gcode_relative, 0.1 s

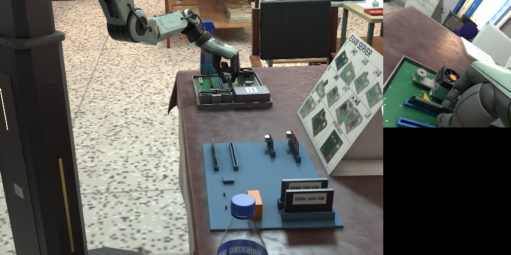R 680 28 812, 9 -10 -99, 54 -83 13, 1, tips 19 41 148, 22 69 149, 8 53 83, -14 50 74. Base. Camera -670 -1157 1398, 64 66 -40, 71 -70 -2

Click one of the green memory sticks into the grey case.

G91 G1 X-0.6 Y-1.2 Z11.2 A0.0 B0.0 C0.0 S4.8
M100 (thumb) 0.1 -1.0 0.9
M100 (index) -0.3 1.8 0.1
